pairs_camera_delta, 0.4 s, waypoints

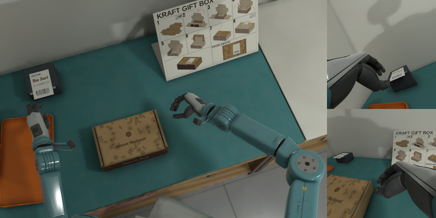R 42 11 1291, -66 40 64, -18 -91 38, 12, tips 15 33 124, 21 60 125, 4 61 125. L -440 11 1298, -17 -38 91, 43 80 42, 27, tips 15 -25 125, 21 -68 125, 4 -68 125. Base. Camera 1338, 0 -38 -93

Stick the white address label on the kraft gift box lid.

R: position x=+0 y=+0 z=+0 thumb thumb_x=+0 thumb_y=+0 thumb_z=+0 index index_x=+0 index_y=+0 index_z=+0 middle middle_x=+0 middle_y=+0 middle_z=+0 | L: position x=-9 y=-35 z=+69 rotation rx=+5.0 ry=-11.2 rz=+11.6 grip=-1 thumb thumb_x=+0 thumb_y=+0 thumb_z=+0 index index_x=+0 index_y=+1 index_z=+0 middle middle_x=+0 middle_y=+0 middle_z=+0 | base forward=+0 left=+0 turn_left=+0.0
